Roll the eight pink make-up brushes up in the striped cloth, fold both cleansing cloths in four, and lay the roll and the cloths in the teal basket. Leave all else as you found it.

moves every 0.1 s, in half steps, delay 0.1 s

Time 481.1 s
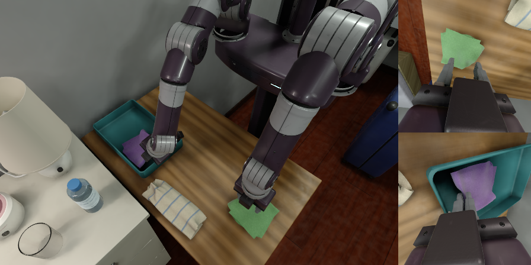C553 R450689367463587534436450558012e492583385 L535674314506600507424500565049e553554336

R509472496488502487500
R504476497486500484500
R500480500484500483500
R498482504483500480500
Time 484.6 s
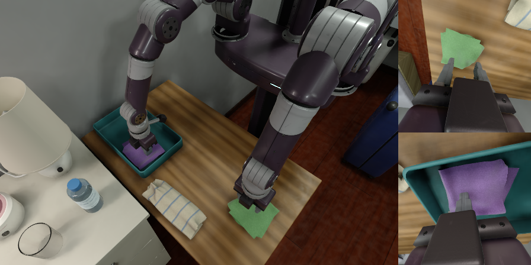C553 R447694372500600500426500568000e474578398 L535673314506600507424500565049e553554336

R509498496
R509498496
R507500495
R507500495
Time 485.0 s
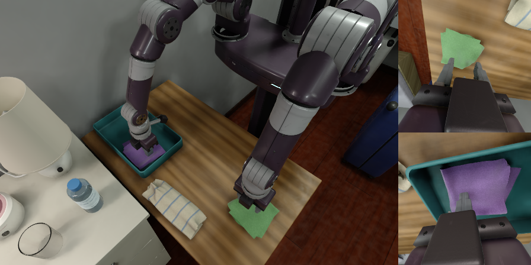C553 R449694371500600500426500568000e475578397 L535673314506600507424500565049e553554336

R509498496
R509498496
R506500496
hold
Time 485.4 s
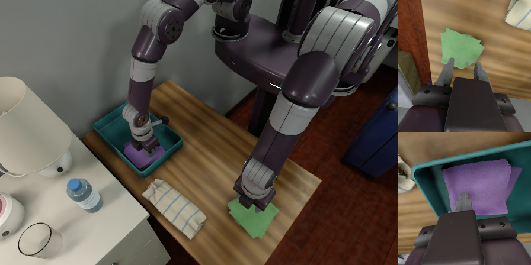C553 R450694370500600500426500568000e476578396 L535673314506600507424500565049e553554336

R502498501
R502498501
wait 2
R501492503
R499484502
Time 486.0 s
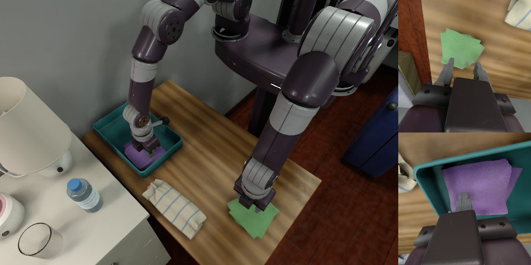C553 R450693370500600500426500568000e476577396 L535673314506600507424500565049e553554336

R494476504
R488470505500502500500
R480478508
R473488513
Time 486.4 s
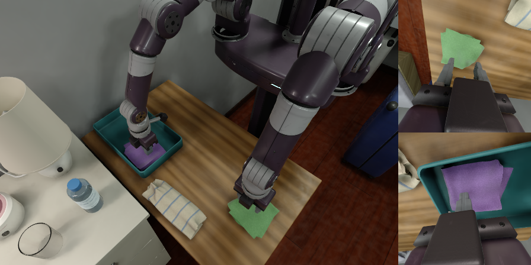C553 R447689371500600500427500568000e475574398 L535673314506600507424500565049e553554336

R470498516
R468502515
R477514511
R487524507
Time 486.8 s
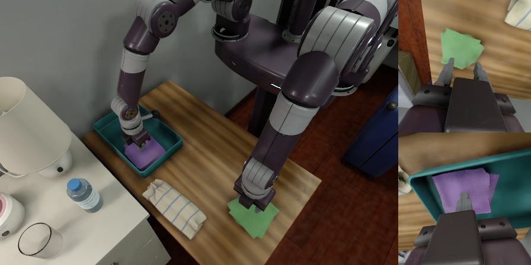C553 R441691374501600500427500568000e471576400 L535673314506600507424500565049e553554336

R496524504
R498516504
R499506502
hold
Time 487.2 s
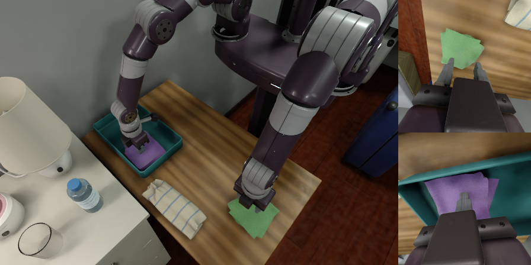C553 R440694374500600500427500568000e470580400 L535673314506600507424500565049e553554336

hold
hold
R505500498
R509500496
R510498494
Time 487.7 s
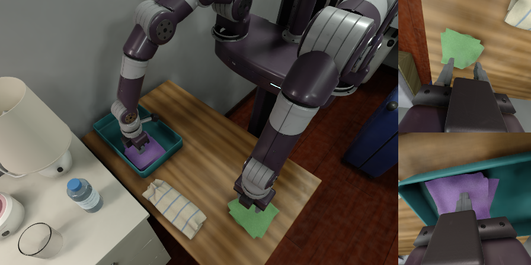C553 R441694373500600500427500568000e471580400 L535673314506600507424500565049e553554336

R510498494
R510500494
R510500494
R510500494
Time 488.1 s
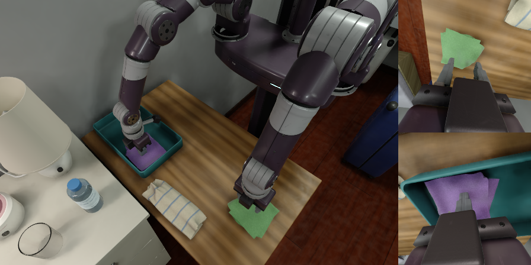C553 R442694372500600500427500568000e472580398 L535673314506600507424500565049e553554336

R511500492
R511500492
R510500494
R510500494
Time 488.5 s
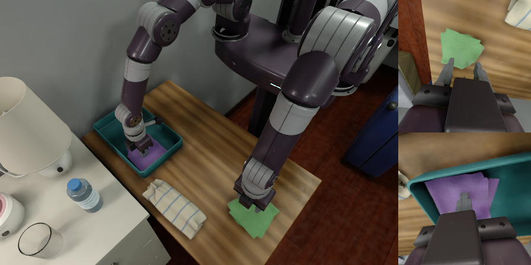C553 R445694370500600500427500568000e473580397 L535673314506600507424500565049e553554336

R510500494
R501498503
hold
hold
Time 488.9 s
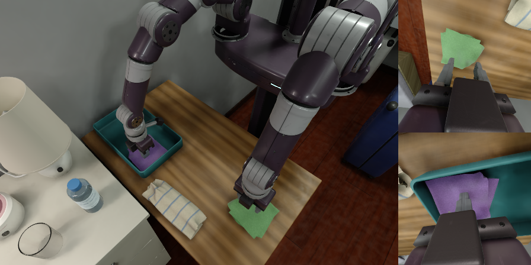C553 R445694370500600500427500568000e473580397 L535674314506600507424500565049e553554336

hold
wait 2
R499494502
R501486503
R499474506499500502500
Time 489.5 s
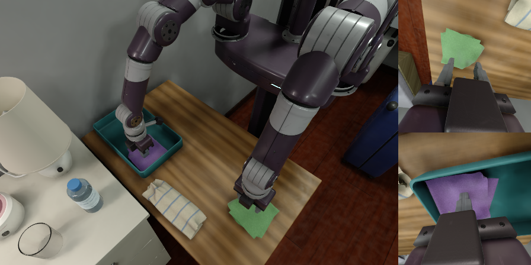C553 R445693370500600500427500568000e473578397 L535674314506600507424500565049e553554336

R500466509
R502470519
R501480530
R500486536
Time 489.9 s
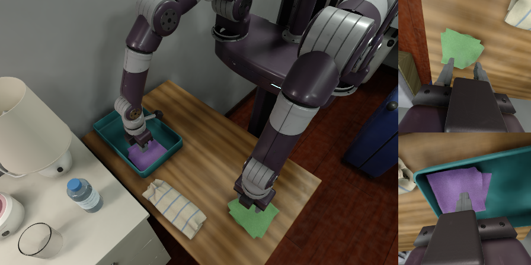C553 R444687373499600500427500568000e474572400 L535673314506600507424500565049e553554336

R502488537
R502490537
R502494537
R503506530
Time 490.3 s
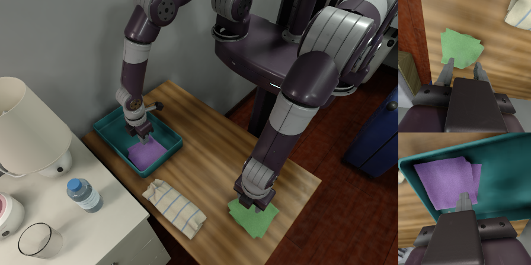C553 R444685381499600500427500568000e472568404 L535673314506600507424500565049e553554336

R507520526
R506530519
R507532513
R505524507
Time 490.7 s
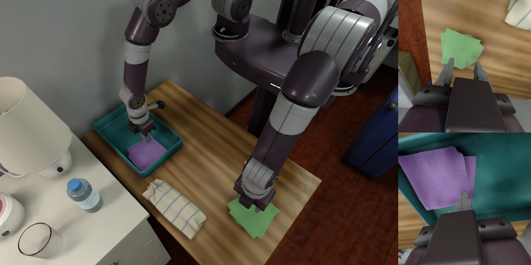C553 R445691385500600500427500568000e471572405 L535673314506600507424500565049e553554336

R504516504
R503506504
hold
hold
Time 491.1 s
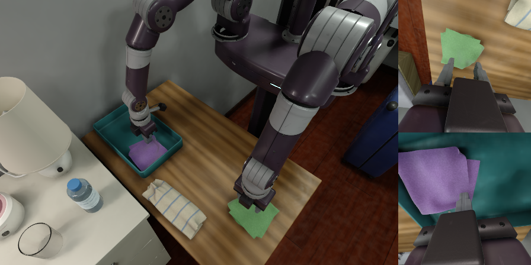C553 R446694386499600500427500568000e471574405 L535673314506600507424500565049e553554336

hold
R502500501
R502502501
R502502501
R502502501
R502502501
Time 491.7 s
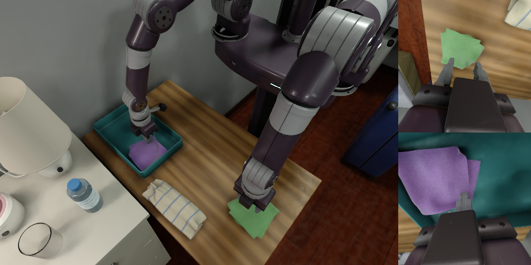C553 R446694386499600500427500568000e471575405 L535673314506600507424500565049e553554336

R502502501
hold
R502504501
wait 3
R501502498
R500500496
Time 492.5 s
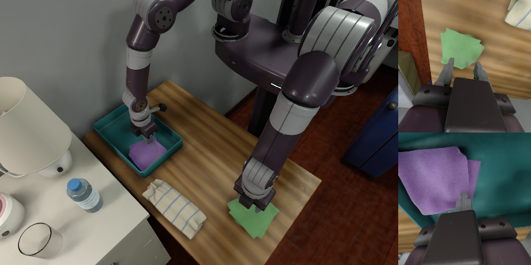C553 R446694385499600500427500568000e471575405 L535673314506600507424500565049e553555336

R499500493
R499500493
R499500493
R499500493
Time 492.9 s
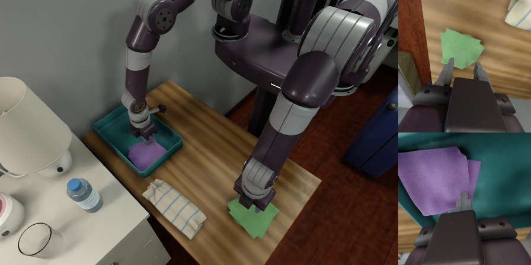C553 R445694384500600500427500568000e471575404 L535673314506600507424500565049e553555336

R499500493
R499500493
R499500493
R499500493
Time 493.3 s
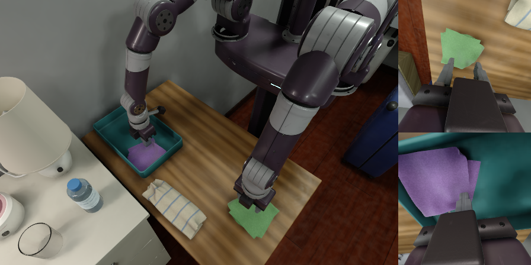C553 R445694382500600500427500568000e471576403 L535673314506600507424500565049e553555336

R499500493
R497500492
hold
hold
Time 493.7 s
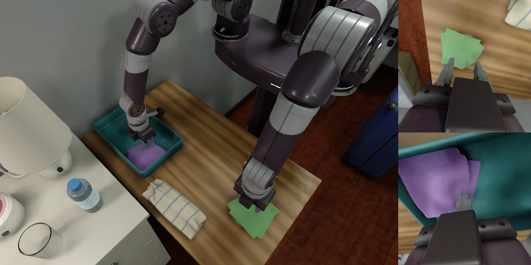C553 R444694381500600500427500568000e471576402 L535673314506600507424500565049e553555336

hold
R502486501 L505498498500502500500
R503470499500498500508 L511496496500504500500
R509448496 L520494492500506500500
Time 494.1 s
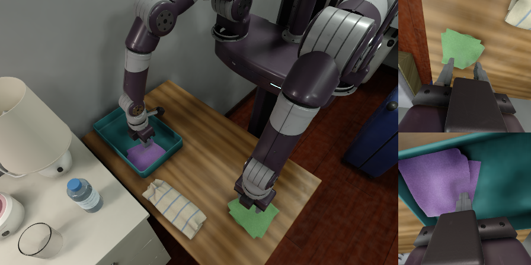C553 R445691380500600500426500568005e472574403 L536673314506600507425500566049e554554335

R521434490500500500511 L526494488500508500500
R533432483 L527492487499508502500
R543438477500500500506 L527492487501508503500
R554454469 L527494487502510501500
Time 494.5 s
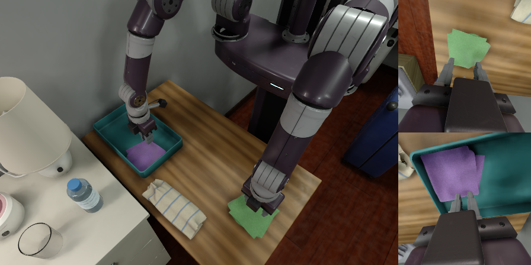C553 R452677376499600500426499568022e478561402 L542672310505600507430499571049e557553334

R562472462501500498503 L527494487500510500497
R564486458 L527492487500508500500
R566496457499500497503 L527492487500508500500
R569500456 L527492487500510500500
